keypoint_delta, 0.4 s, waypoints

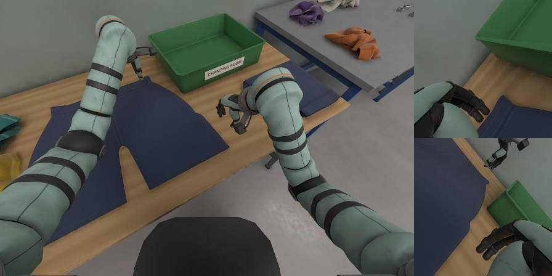R 63 390 292, 0 100 1, -59 -1 81, 38, tips 12 14 104, 18 64 106, 4 64 105. L -253 392 503, 0 100 -2, 41 -1 -91, 37, tips 12 -15 105, 18 -65 105, 4 -64 105. Base. Head 0 48. Camera 480, 0 87 50, 100 0 0

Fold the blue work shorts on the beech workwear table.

R483545471499501497498501496t500501500i500500500 L492544553499501508500499499t500500500i500500500 B500500500 E500500
